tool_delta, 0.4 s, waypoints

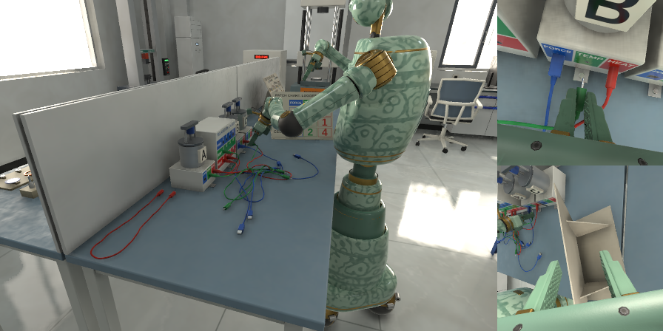R 332 186 1726, -50 75 -42, 1 49 87, 50. L 17 443 1291, -46 87 15, 31 0 95, 12. Base. Camera 499, 0 40 92, 100 -1 0

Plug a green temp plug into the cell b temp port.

R500501500501500500500 L507501506500500500489 B500500500
